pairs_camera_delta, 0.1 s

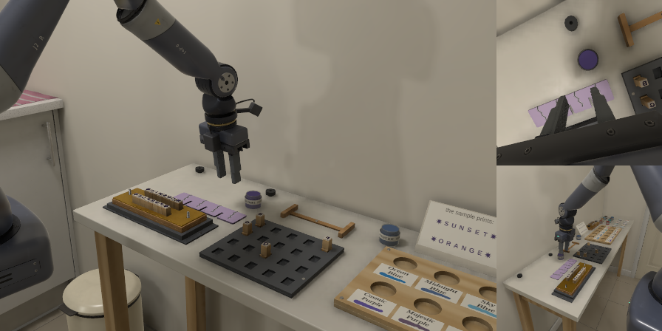R -44 21 1086, 9 89 45, 71 26 -65, 37. Camera 493, 1 -93 -36

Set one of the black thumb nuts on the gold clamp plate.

position x=+38 y=-7 z=+21 rotation rx=+0.3 ry=-5.5 rz=-2.5
